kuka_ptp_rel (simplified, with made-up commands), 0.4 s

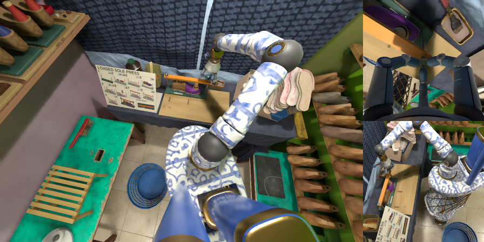R joints 60 53 57 94 130 -62 -57, 523 -199 935, 0 0 -100, -36 -93 0, 18, tips 0 -17 132, 15 8 132, -15 8 132. Torso joints 570. Base. Head -15 66. Camera -2 136 1571, 39 -10 -91, -26 -97 0

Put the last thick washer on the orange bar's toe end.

PTP_REL {A1 -0.51, A2 1.29, A3 -1.22, A4 0.58, A5 -1.31, A6 1.70, A7 0.82}
GRIP(2.9)
SET_index({index_x -1.0, index_y 0.9, index_z -0.5})
